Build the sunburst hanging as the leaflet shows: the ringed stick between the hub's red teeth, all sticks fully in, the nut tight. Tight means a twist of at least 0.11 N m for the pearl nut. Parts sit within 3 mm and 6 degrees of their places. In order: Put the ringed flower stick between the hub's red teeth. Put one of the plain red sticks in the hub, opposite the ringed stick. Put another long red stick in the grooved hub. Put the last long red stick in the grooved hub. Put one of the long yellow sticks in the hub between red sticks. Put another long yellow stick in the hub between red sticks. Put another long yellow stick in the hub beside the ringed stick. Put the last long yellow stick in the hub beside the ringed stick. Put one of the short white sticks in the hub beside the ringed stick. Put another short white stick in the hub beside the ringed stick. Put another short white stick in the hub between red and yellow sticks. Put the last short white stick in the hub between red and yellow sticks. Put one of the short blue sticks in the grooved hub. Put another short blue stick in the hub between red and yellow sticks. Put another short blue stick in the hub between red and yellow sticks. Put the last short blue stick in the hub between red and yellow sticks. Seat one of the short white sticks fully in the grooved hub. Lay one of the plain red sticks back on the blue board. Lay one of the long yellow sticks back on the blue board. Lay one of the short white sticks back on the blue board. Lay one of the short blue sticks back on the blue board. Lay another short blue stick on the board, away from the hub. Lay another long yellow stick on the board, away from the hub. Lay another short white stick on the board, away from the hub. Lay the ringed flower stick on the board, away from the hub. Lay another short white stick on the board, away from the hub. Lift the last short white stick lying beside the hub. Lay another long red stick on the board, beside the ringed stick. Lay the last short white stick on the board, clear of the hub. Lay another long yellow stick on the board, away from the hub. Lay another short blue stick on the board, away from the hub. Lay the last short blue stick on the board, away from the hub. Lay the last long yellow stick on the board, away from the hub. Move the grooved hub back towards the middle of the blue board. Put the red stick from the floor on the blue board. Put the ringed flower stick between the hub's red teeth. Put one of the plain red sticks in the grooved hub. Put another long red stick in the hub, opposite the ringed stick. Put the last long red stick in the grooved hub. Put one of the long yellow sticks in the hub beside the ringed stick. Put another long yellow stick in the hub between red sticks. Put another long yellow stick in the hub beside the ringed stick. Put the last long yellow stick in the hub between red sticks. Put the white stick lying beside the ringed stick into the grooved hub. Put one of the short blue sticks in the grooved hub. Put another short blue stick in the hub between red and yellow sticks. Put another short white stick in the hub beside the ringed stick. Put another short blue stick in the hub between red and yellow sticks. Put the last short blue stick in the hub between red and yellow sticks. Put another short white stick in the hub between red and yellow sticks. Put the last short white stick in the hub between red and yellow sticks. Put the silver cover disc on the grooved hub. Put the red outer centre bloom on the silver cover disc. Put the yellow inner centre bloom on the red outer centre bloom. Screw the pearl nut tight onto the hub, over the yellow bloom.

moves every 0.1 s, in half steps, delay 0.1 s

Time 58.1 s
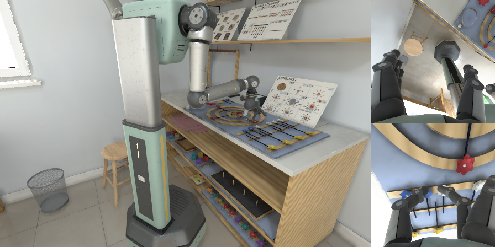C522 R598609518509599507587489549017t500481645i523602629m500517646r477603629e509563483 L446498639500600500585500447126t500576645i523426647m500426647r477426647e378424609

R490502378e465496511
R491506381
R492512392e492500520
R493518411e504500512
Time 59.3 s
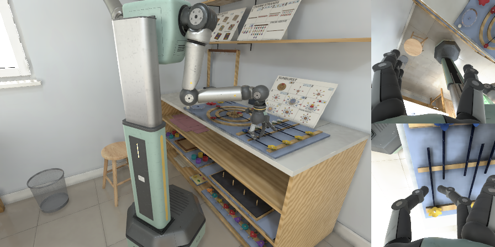C522 R595614480510599506587489549017t500481645i523602629m500517646r477603629e505563490 L446498639500600500585500447126t500576645i523426647m500426647r477426647e378424609

Re507500479
Re510500475
Re512500474
R499504498t500502500m500498500
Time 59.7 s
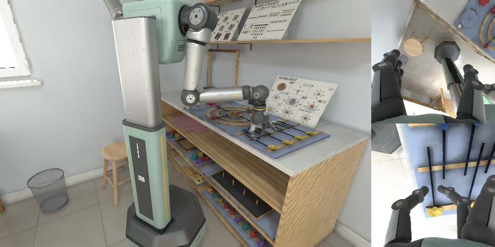C522 R595614480510599506587489549017t500481645i523602629m500517646r477603629e507563486 L446498639500600500585500447126t500576645i523426647m500426647r477426647e378424609

R499516498t500505500m500495500e509502509
R499526498
R501526497t500505500m500495500
R499520498t500505500m500495500
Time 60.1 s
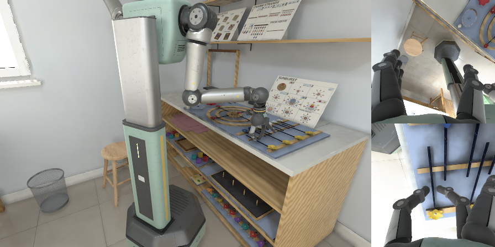C522 R595618480510599506587489549010t500485645i523602629m500513647r477603629e508563491 L446498639500600500585500447126t500576645i523426647m500426647r477426647e378424609

Rt500505500m500495500
R499504498t500504500m500495500
Rt500502500m500498500
Rt500502499i500499500m500495498r500499500
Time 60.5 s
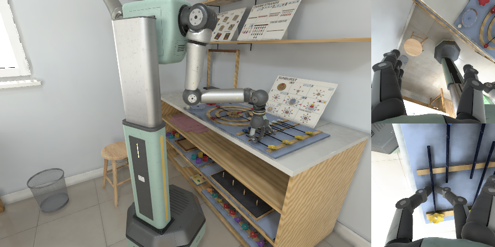C522 R595619479510599506587489548002t500489645i523602629m500509647r477603629e508563492 L445498639500600500585500447126t500576645i523426647m500426647r477426647e378424609

Rt500505498i500496503m500490495r500496503
Ri500493506r500494505
Rt500506498i500493506m500490496r500494505
Ri500495504r500494505
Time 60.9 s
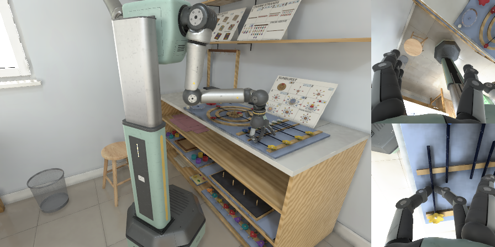C522 R595620479509599506587489549001t500489644i523595636m500508646r477598633e508563492 L446498639500600500585500447126t500576645i523426647m500426647r477426647e378424609

Ri500495503r500494505
Rr500493505
R500500500
R500494500i500495503r500495503
